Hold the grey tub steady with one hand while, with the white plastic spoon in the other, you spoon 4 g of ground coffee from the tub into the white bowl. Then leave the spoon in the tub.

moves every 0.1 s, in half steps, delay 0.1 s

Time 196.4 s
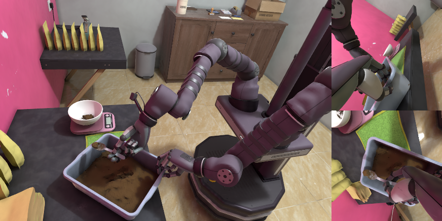C538 R472640369429524434513597522000t523570622i521572642m504572640r491530561l479531556e565581469 L518663369444583500562541433000t515467639i523451640m506453640r491463558l477465552e619556369

R502498505
hold
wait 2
R493496519
R484494539
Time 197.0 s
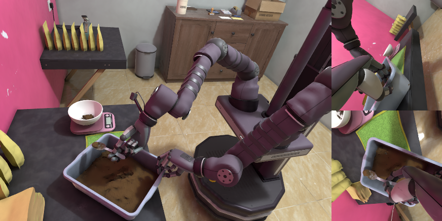C538 R472640369429524434513597522000t523570622i521572642m504572640r491530561l479531556e565581470 L518663369444583500562542433000t515467639i523451640m506453640r491463558l477465552e619556369

R471492566500502500500
R464492583498504499500
R459492593
R459490598499504497500
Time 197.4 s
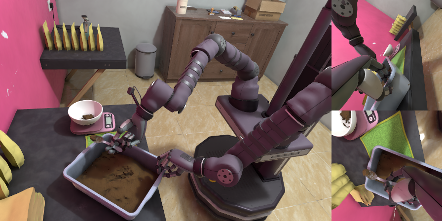C538 R467639378428524435513597522000t523570622i521572642m504572640r491530561l479531556e563578475 L518663369444583500562542433000t515467639i523451640m506453640r491463558l477465552e619556369

R459490598499504497500
R459490598497504496500
R457492597497504496500
R456490599498504499500
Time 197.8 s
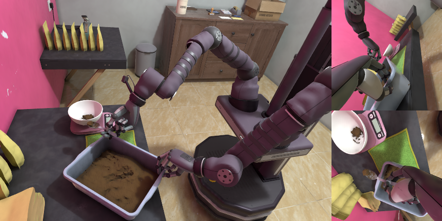C538 R458638398427525436516597520000t523570622i521572642m504572640r491530561l479531556e560574490 L518663369444583500562542433000t515467639i523451640m506453640r491463558l477465552e620556369

R457490597498504499500
R459490593497504496500
R462490584495506493500
R466490570490506488500
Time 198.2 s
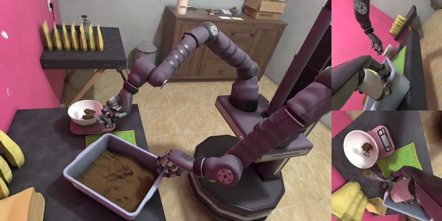C538 R450637415426525438518597518000t523570622i521572642m504572640r491530561l479531556e558574500 L518663369444583500562542433000t515467639i523451640m506453640r491463558l477465552e620556369

R469488552484508483500
R473488535479508476500
R475488523474510471500
R477488518473510470500
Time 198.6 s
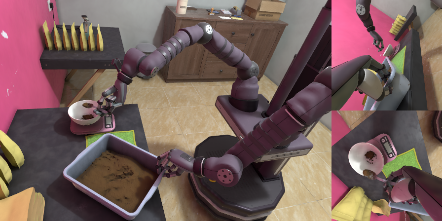C538 R445635423426527439528596509000t523570622i521572642m504572640r491530561l479531556e555577505 L518663369444583500562541433000t515467639i523451640m506453640r491463558l477465552e620556369

R480488517469510473500
R480490517468510475500
R481492519465510475500
R481494519464510477500
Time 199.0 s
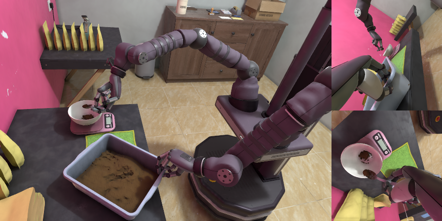C538 R440634426427529439546588487000t523570622i521572642m504572640r491530561l479531556e550587507 L518663369444583500562541433000t515467639i523451640m506453640r491463558l477465552e620556369

R481494524464512479500
R483494525463512481500
R485496526462512483500
R485498528461512484500
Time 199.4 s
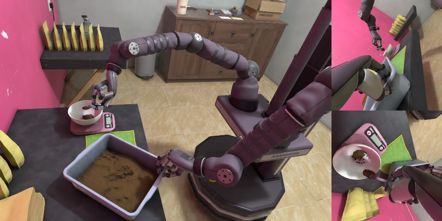C538 R437633430426526438555576465000t523570622i521572642m504572640r491530561l479531556e547593511 L518663369444583500562541433000t515467639i523451640m506453640r491463558l477465552e620556369

R486502531462510487500
R487502534461510489500
R488504537459508488500
R491506536457508487500e490558551
